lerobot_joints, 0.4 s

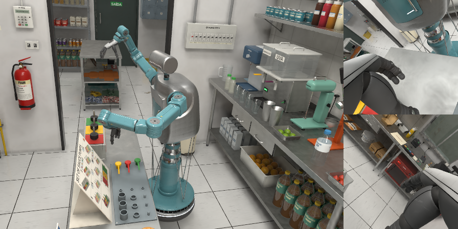R joints 148 70 -81 95 -84 110 -154, 403 -408 487, 0 0 -100, 100 0 0, 96, tips 15 -12 123, 21 106 124, 4 106 125. L joints 88 47 -75 83 118 -93 -85, 478 228 144, 0 0 -100, 53 85 0, 62, tips 15 -8 125, 23 -85 126, 6 -85 125. Torso joints 265. Base. Camera 731 1739 1039, -34 -84 -42, -94 34 8
{"right_j1.pos": 147.9, "right_j2.pos": 69.9, "right_j3.pos": -80.7, "right_j4.pos": 94.9, "right_j5.pos": -83.9, "right_j6.pos": 109.9, "right_j7.pos": -153.6, "right_grip.pos": 100, "right_thumb_x.pos": 15.0, "right_thumb_y.pos": -12.0, "right_thumb_z.pos": 123.1, "right_index_x.pos": 21.2, "right_index_y.pos": 105.6, "right_index_z.pos": 124.3, "right_middle_x.pos": 4.0, "right_middle_y.pos": 106.3, "right_middle_z.pos": 125.3, "left_j1.pos": 87.7, "left_j2.pos": 47.1, "left_j3.pos": -75.1, "left_j4.pos": 82.9, "left_j5.pos": 118.4, "left_j6.pos": -92.7, "left_j7.pos": -84.8, "left_grip.pos": 64, "left_thumb_x.pos": 15.2, "left_thumb_y.pos": -8.3, "left_thumb_z.pos": 124.6, "left_index_x.pos": 23.5, "left_index_y.pos": -84.8, "left_index_z.pos": 125.6, "left_middle_x.pos": 5.9, "left_middle_y.pos": -85.3, "left_middle_z.pos": 125.4, "t1.pos": 265.3, "forward.pos": 0.0, "left.pos": 0.0, "turn_left.pos": 0.0}

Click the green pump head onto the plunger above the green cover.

{"right_j1.pos": 147.8, "right_j2.pos": 69.9, "right_j3.pos": -80.8, "right_j4.pos": 95.1, "right_j5.pos": -84.0, "right_j6.pos": 109.8, "right_j7.pos": -153.5, "right_grip.pos": 100, "right_thumb_x.pos": 15.0, "right_thumb_y.pos": -12.0, "right_thumb_z.pos": 123.1, "right_index_x.pos": 21.2, "right_index_y.pos": 105.6, "right_index_z.pos": 124.3, "right_middle_x.pos": 4.0, "right_middle_y.pos": 106.3, "right_middle_z.pos": 125.3, "left_j1.pos": 82.2, "left_j2.pos": 60.0, "left_j3.pos": -77.5, "left_j4.pos": 96.9, "left_j5.pos": 117.8, "left_j6.pos": -95.1, "left_j7.pos": -98.9, "left_grip.pos": 65, "left_thumb_x.pos": 15.0, "left_thumb_y.pos": -8.4, "left_thumb_z.pos": 124.6, "left_index_x.pos": 23.5, "left_index_y.pos": -85.6, "left_index_z.pos": 125.6, "left_middle_x.pos": 6.0, "left_middle_y.pos": -85.2, "left_middle_z.pos": 125.6, "t1.pos": 266.0, "forward.pos": -0.1, "left.pos": -0.1, "turn_left.pos": 0.0}
